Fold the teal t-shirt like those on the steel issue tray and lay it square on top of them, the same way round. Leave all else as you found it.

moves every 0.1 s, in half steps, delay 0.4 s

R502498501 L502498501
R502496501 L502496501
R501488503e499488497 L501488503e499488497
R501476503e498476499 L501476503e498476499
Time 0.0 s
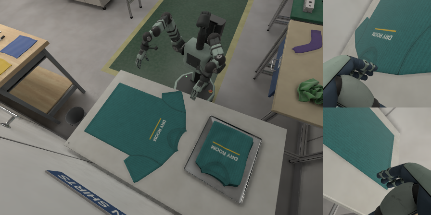C563 R451724461499600500433500425081t513490603i518589604m503589605r489590602e500686542 L547725388500600499567501575081t513510603i518411604m503411605r489410602e582685470

R501464503e498464499 L501464503e498464499
R502454501e499460496 L502454501e501460496
R502446501e503458492 L502446501e504458495
R502450501e502460494 L502452501e503460497
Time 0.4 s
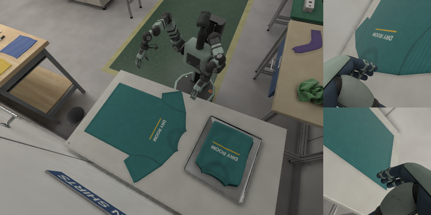C563 R451721461499600500433500425081t513490603i518589604m503589605r489590602e500683542 L547722388500600499567501575081t513510603i518411604m503411605r489410602e582682470

R502456501e501460498 L502458501e501460498
R502460501e499460497 L502458501e499460497
R501458503e499460497 L501458503e499460497
R502460501e498460499 L502460501e498460499
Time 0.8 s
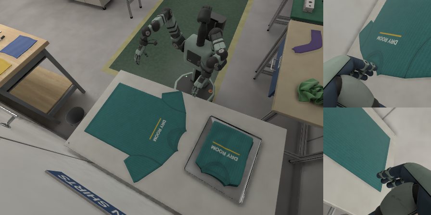C563 R451710461499600500433500425081t513490603i518589604m503589605r489590602e501674541 L547712388500600499567501575081t513510603i518411604m503411605r489410602e582673470

R502460501e498460499 L502460501e498460499
R502458501e499460497 L502458501e499460497
R501456503e499460497 L501458503e499460497
R501458503e499460497 L501458503e499460497
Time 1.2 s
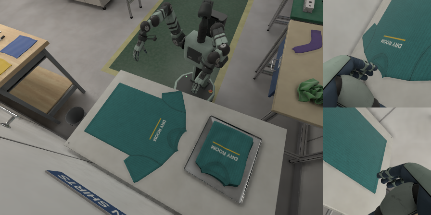C563 R451703461499600500433500425081t513490603i518589604m503589605r489590602e501667541 L547704388500600499567501575081t513510603i518411604m503411605r489410602e582666470

R504460501e498460499 L502460501e498460499
R504460501e498460499 L502460501e499460497
R502460501e499460497 L501460503e498460499
R501458503e499460497 L501458503e499460497
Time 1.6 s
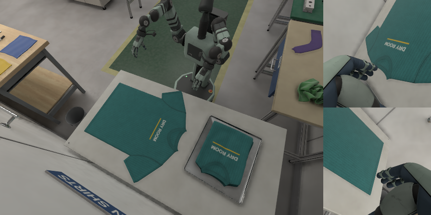C563 R451694461499600500433500425081t513490603i518589604m503589605r489590602e501658541 L547695388500600499567501575081t513510603i518411604m503411605r489410602e582657470

R501458503e499460497 L502458501e499460497
R502464501e496460501 L504466501e496460499
R502476501e493466502 L504478501e493466502
L501488503
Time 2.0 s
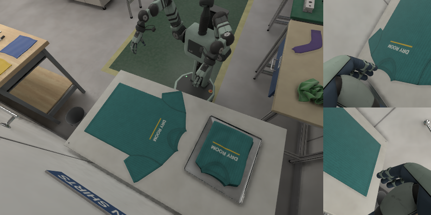C563 R451685461499600500433500425081t513490603i518589604m503589605r489590602e501649541 L547686388500600499567501575081t513510603i518411604m503411605r489410602e582649470

hold
hold
L502498501
hold
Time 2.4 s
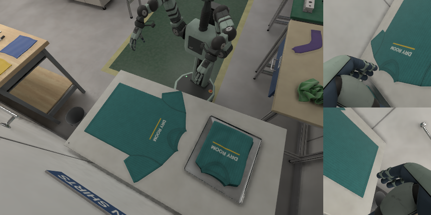C563 R451679461499600500433500425081t513490603i518589604m503589605r489590602e500640542 L547680388500600499567501575081t513510603i518411604m503411605r489410602e582640470

hold
B504496503
B511489510
B521480518
B530472525
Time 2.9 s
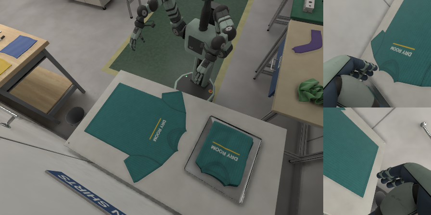C563 R451679461499600500433500425081t513490603i518589604m503589605r489590602e500641542 L547680388500600499567501575081t513510603i518411604m503411605r489410602e582640470

B537465530
B542460534
B545458537
B546457538
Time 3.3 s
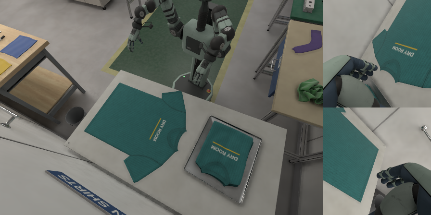C563 R444678454499600500437499422081t513490603i518589604m503589605r489590602e488641537 L543680386499600499563501578081t513510603i518411604m503411605r489410602e573640469

B544459537
B541463533
B535468528
B526475522
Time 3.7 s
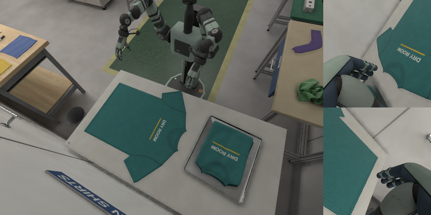C563 R424679437499600500446500416081t513490603i518589604m503589605r489590602e460641524 L531680380500600499554501584081t513510603i518411604m503411605r489410602e552640466

B517483515
B508492507
hold
hold
